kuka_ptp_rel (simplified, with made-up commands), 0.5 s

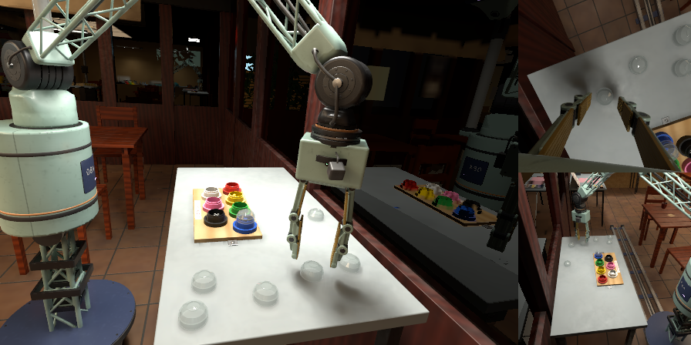R joints 40 58 77 1 47 78, 742 -602 51, -1 2 -100, -88 48 2, 68. Torso joints 220. Base. Camera 482 -1079 385, 24 92 -31, 97 -23 7

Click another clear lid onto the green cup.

PTP_REL {A1 -0.02, A2 0.98, A3 0.15, A4 -0.37, A5 -1.48, A6 0.29}
